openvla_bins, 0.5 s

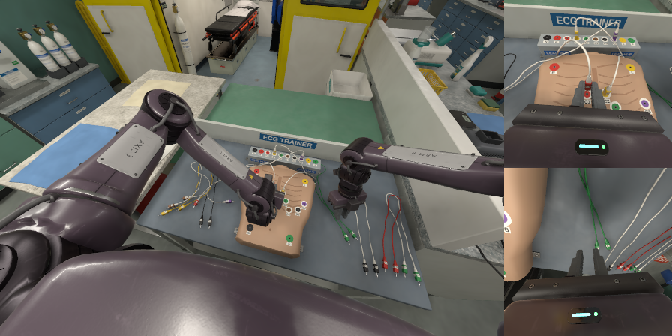R 340 181 641, 10 81 58, 98 -17 7, 19. L 83 74 680, 29 -27 92, 94 28 -21, 12. Base. Camera 718, 0 -60 -80

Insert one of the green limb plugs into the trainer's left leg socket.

157 177 134 72 124 117 43 128 128 128 128 128 128 0 128 128 128
